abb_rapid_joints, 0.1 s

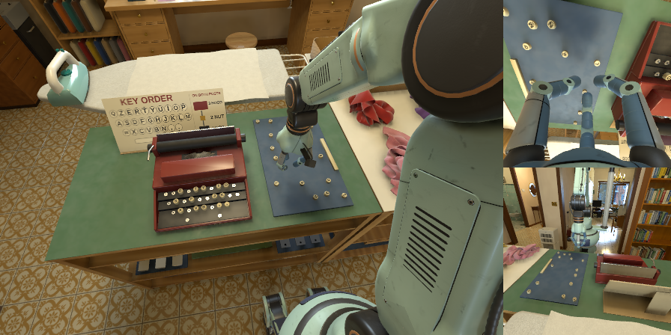R joints -4 17 115 -1 40 -65, 418 33 957, 0 0 -100, 35 94 1, 24, tips 0 -20 146, 18 10 147, -17 10 146. Torso joints 277. Base. Head -8 56. Camera 42 200 1515, 55 -8 -83, -14 -99 0
MoveAbsJ [-4.3,16.9,115.0,-0.6,40.1,-64.7], vmax, fine, tool0;
g_MoveTo 24.0;
Set_thumb [0.0,-19.5,146.2];
Set_index [17.5,10.0,146.7];
Set_middle [-17.4,10.3,146.1];
Set_torso [277.2];
Set_base [0.0,0.0,0.0];
Set_head [-7.9,56.2];

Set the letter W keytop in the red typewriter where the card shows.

MoveAbsJ [1.3,20.1,117.1,0.0,35.3,-86.1], vmax, fine, tool0;
g_MoveTo 23.9;
Set_thumb [0.0,-19.6,146.2];
Set_index [17.5,9.5,146.0];
Set_middle [-17.5,10.4,146.1];
Set_base [0.2,0.0,0.0];
Set_head [-7.9,56.0];
